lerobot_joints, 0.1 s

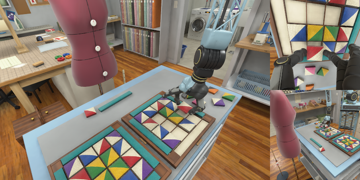R joints 57 45 14 137 34 -14 -48, 399 -316 77, 14 -10 -98, 81 -56 18, 53, tips 0 -39 176, 30 111 167, 0 37 178, -30 115 165. Torso joints 663. Base. Camera 499 240 563, 22 -78 -58, -97 -24 -5
{"j1.pos": 57.1, "j2.pos": 45.2, "j3.pos": 14.0, "j4.pos": 136.8, "j5.pos": 34.5, "j6.pos": -13.5, "j7.pos": -47.8, "grip.pos": 35, "thumb_x.pos": 0.0, "thumb_y.pos": -39.3, "thumb_z.pos": 175.9, "index_x.pos": 30.3, "index_y.pos": 111.3, "index_z.pos": 167.2, "middle_x.pos": 0.0, "middle_y.pos": 36.6, "middle_z.pos": 177.9, "ring_x.pos": -30.3, "ring_y.pos": 115.3, "ring_z.pos": 165.0, "t1.pos": 663.0, "forward.pos": 0.0, "left.pos": 0.0, "turn_left.pos": 0.0}

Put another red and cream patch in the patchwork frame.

{"j1.pos": 57.6, "j2.pos": 45.8, "j3.pos": 14.7, "j4.pos": 136.6, "j5.pos": 34.0, "j6.pos": -14.1, "j7.pos": -47.5, "grip.pos": 25, "thumb_x.pos": 0.0, "thumb_y.pos": -37.2, "thumb_z.pos": 175.1, "index_x.pos": 30.3, "index_y.pos": 111.5, "index_z.pos": 166.9, "middle_x.pos": 0.0, "middle_y.pos": 33.0, "middle_z.pos": 177.2, "ring_x.pos": -30.3, "ring_y.pos": 117.4, "ring_z.pos": 163.1, "t1.pos": 663.0, "forward.pos": 0.0, "left.pos": 0.0, "turn_left.pos": 0.0}
